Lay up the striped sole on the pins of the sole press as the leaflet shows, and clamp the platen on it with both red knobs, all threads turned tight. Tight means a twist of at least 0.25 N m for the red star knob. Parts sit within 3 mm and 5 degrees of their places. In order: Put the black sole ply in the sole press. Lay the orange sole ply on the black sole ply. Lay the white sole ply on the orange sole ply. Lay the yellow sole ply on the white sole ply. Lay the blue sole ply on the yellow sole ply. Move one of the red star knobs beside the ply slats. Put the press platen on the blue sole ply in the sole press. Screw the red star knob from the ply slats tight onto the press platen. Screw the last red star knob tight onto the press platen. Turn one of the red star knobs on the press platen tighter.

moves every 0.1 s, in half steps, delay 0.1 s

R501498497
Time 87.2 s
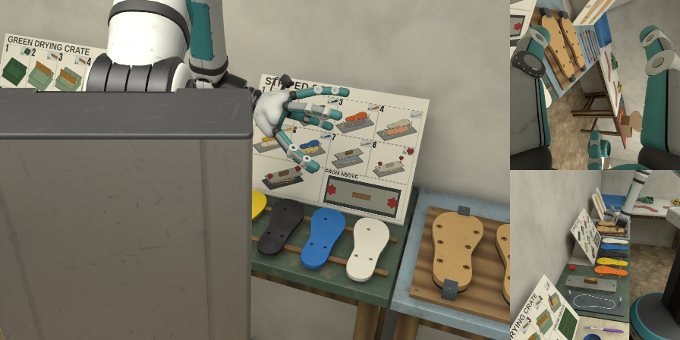C532 R532625492592529475483472405158t500410647i585472647m553573647r447573647l415472647e470512469

B501503500
B505511500
B510523500
B515534500
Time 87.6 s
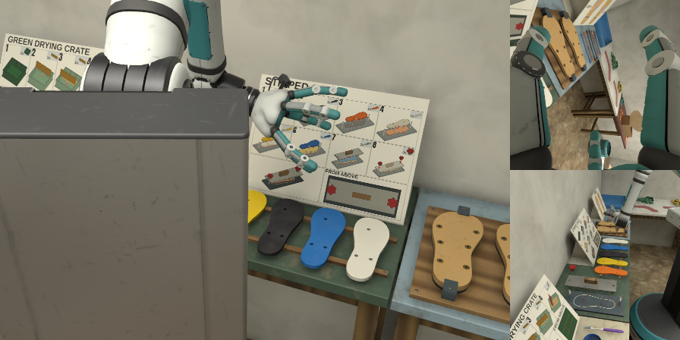C532 R529625493592529475483472405158t500410647i585472647m553573647r447573647l415472647e465512470

B519543500
B522550500
B525555500
B526559500
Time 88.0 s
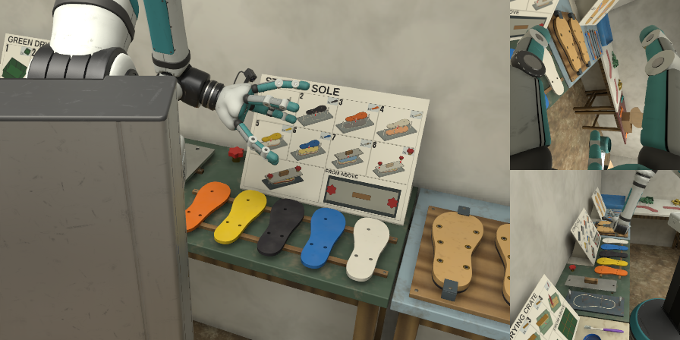C532 R507625502592529475483472405158t500410647i585472647m553573647r447573647l415472647e444512479

B526560500
B525558500
B524554500
B521548500
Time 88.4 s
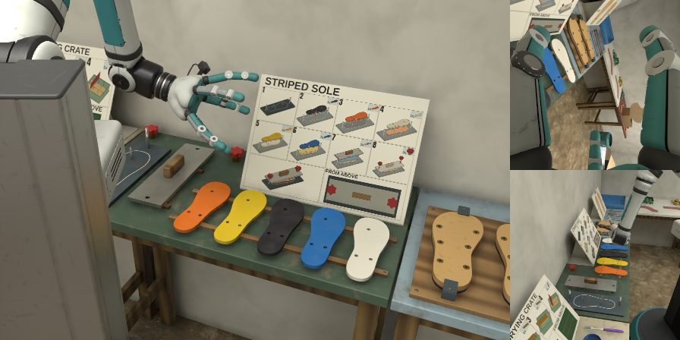C532 R481624513592529475483472405158t500410647i585472647m553573647r447573647l415472647e419512489

B518540500
B513530500
B509520500
R505500496
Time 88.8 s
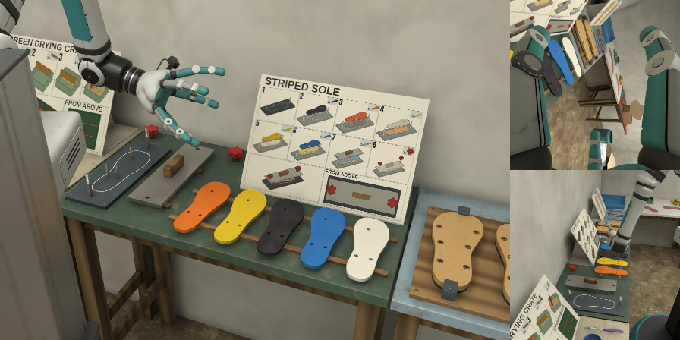C532 R467624518592529475483472406158t500410647i585472647m553573647r447573647l415472647e405512495

hold
hold
hold
hold
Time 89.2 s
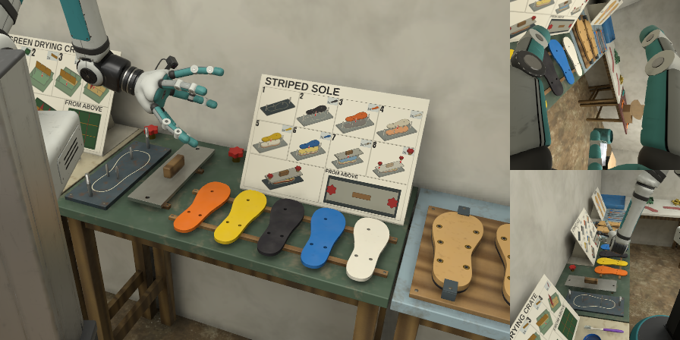C532 R468625518592529475483472405158t500410647i585472647m553573647r447573647l415472647e405512495

hold
hold
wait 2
Ri504499498l496499498
Ri512496494l488496494
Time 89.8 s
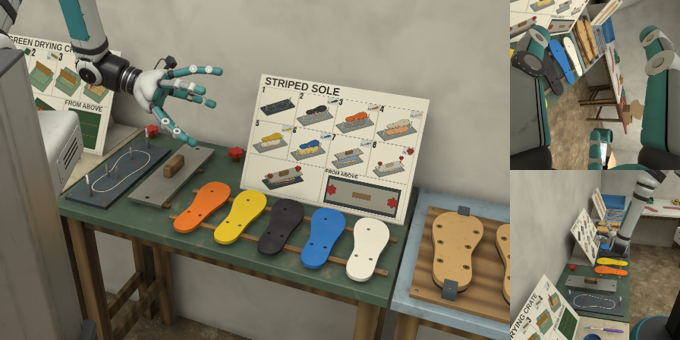C532 R467625519592529475483472405158t500410647i586472647m553573647r447573647l414472647e405512496

Ri513496493l487496493
Ri517494490l483495490
Ri513496491l487496491
Ri512496491l488496491
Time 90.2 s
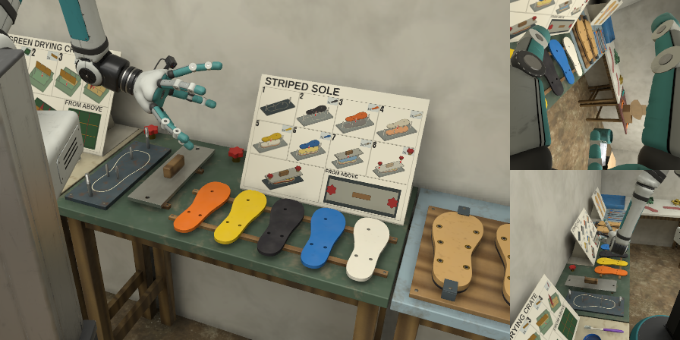C532 R467625519592529475483472405158t500410647i602467638m553573647r447573647l398467638e405512496

Ri509497493l491497492
Rl494498495
R501500496t500501500m499499500r501499500
R504508482503506508500t500505500m497496500r503496500
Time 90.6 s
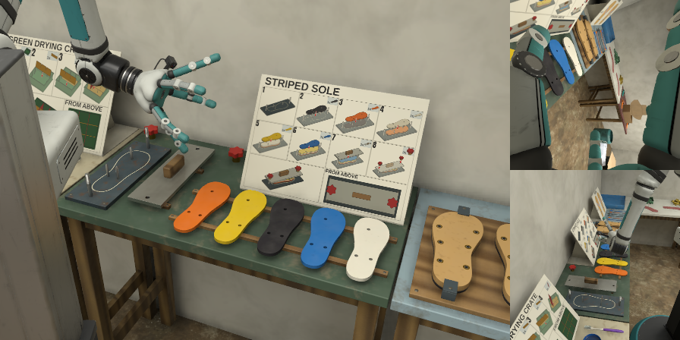C532 R467625519592529475483472405158t500410647i612463630m553573647r447573647l388464629e405512496

R511520463506514517500t500508500m495494500r505494500
R513534445511522526500t500510500m494492500r506492500
R508544436515530533500t500510500m494492500r506492500
R502550436519534538500t500508500m494491500r506491500
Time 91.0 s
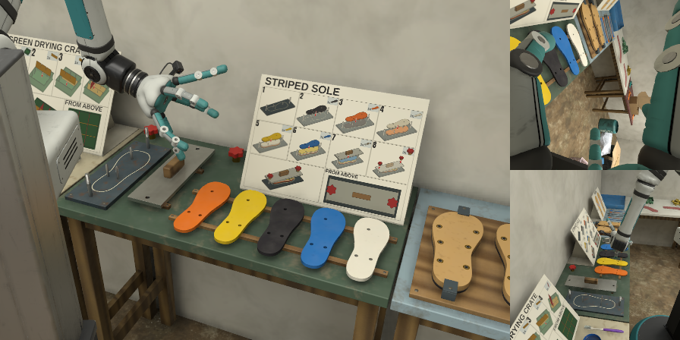C532 R468631510584543466475474407144t500420647i612464630m547565647r453565647l387463629e410509492

R497550440524536538500t500506500m494491500r506491500
R491546448527538535500t500505500m494491500r506491500
R488542458530538534500t500506500m494491500r506491500
R488536470534538531500t500507500m494491500r506491500
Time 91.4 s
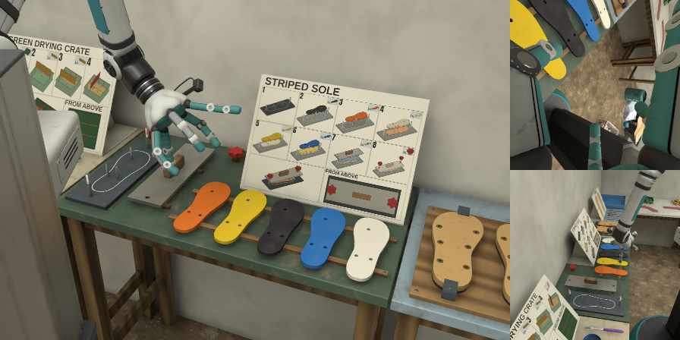C532 R466642498558569457456482412121t500429647i611464630m539554647r461554647l387464629e418505485

R489532480534538526500t500508500m493491500r507491500
R492528490535538524500t500508500m493491500r507491500
R499522498539538521500t500508500m493491500r507491500
R508516506539540516500t500508500m497496500r503496500
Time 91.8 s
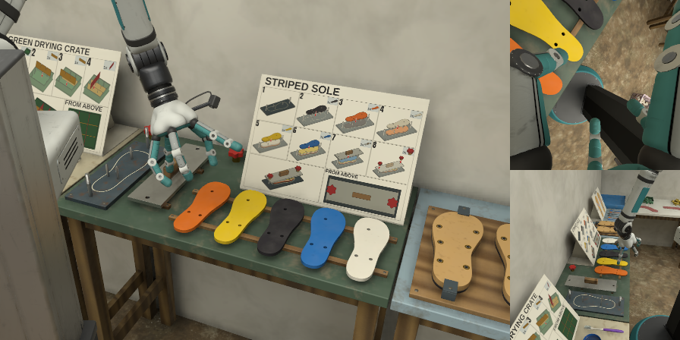C532 R464650495531588465435493424097t500438647i611464630m532543647r468543647l387464629e425502478

R516512511540540512500t500508500m498497500r502497500
R529508516539540508500t500509500
R539504516538542506500t500505500
R554500518537544502500t500501500
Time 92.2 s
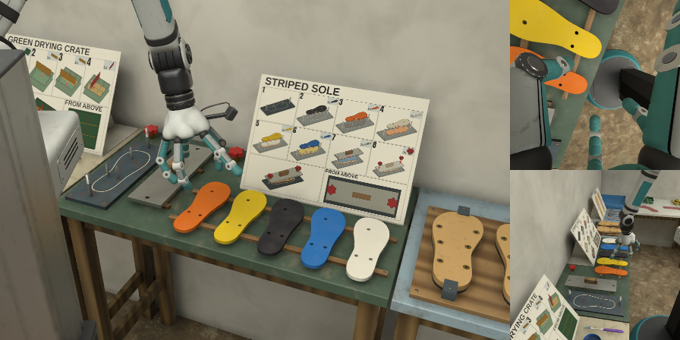C532 R468653498516598485416506447084t500449647i611464630m529540647r471540647l387464629e432500471

R566498516535546499500t500504499i501500499m497496499r503496499l501500501
R582500510532546495500t500503500i502500498m499499500r501499500l500499500
R595504506530548494500t500502500l500500499
R605514498524548496500m501501500r499501500
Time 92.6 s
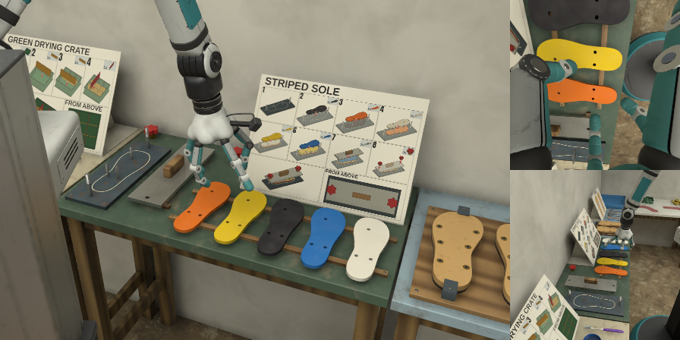C532 R486654502516598507402517487079t500452647i611464631m528538647r472538647l387463629e440502466

R611526492519548500500i503499497
R603550486508542506500
R586570486498534513500l498499498
R555578488492522520500l498499498
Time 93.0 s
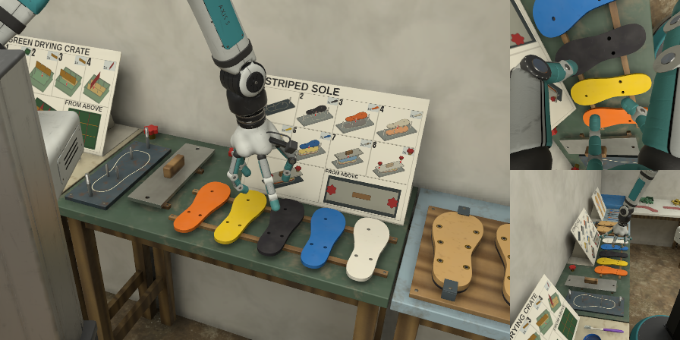C532 R506662501516598510402514516080t500452647i612464631m528538647r472538647l391465633e456515466

R527574493488512521500
R507558496489504516500l496499496
R499538496493502511500
R497518497496500508500
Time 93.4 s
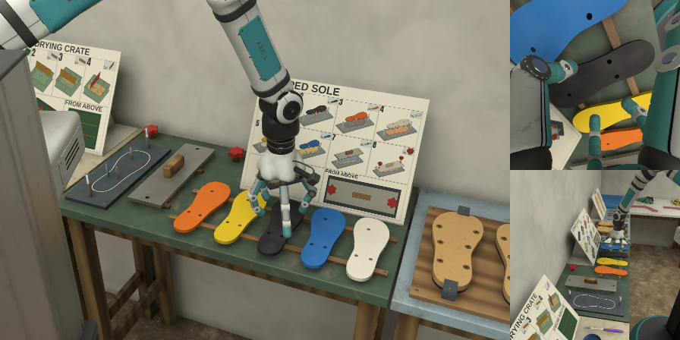C532 R512676499502600501403501524080t500452647i612464630m528539647r472539647l391464633e464529469

R497504497499500503500
hold
hold
hold
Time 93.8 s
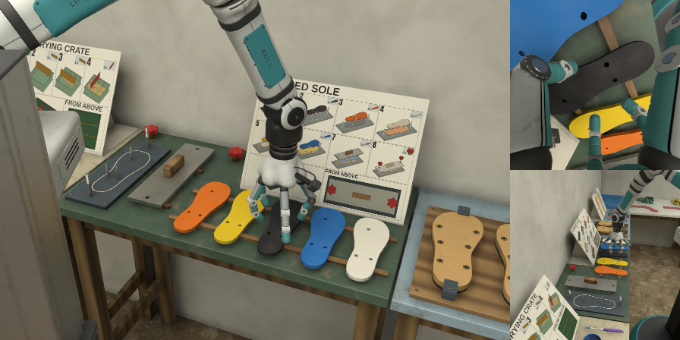C532 R512678499500600500403500524080t500452647i612464630m528539647r472539647l391465633e464530470

hold
hold
R497496499
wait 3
R500514506
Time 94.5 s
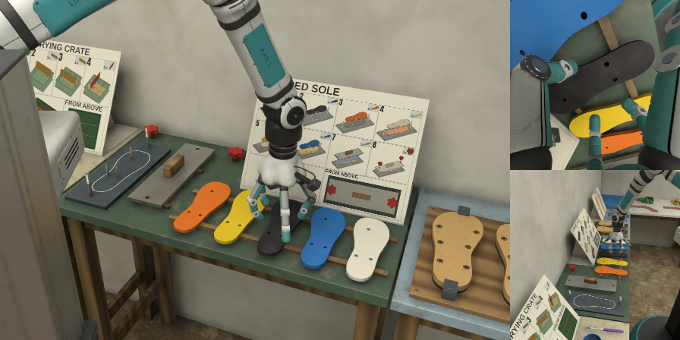C532 R512678499500600500403500524080t500452647i612464630m528539647r472539647l391465633e464530470

R500528513
R499536511
R499534504
R497530499
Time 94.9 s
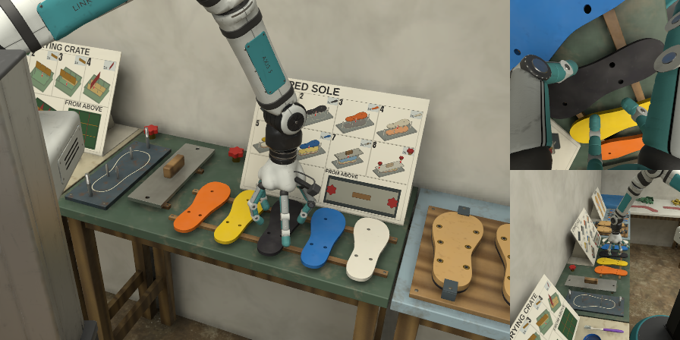C532 R512684501500600500403500524080t500452647i612464630m528539647r472539647l391465633e466536472

R497522499
R499512498
hold
hold
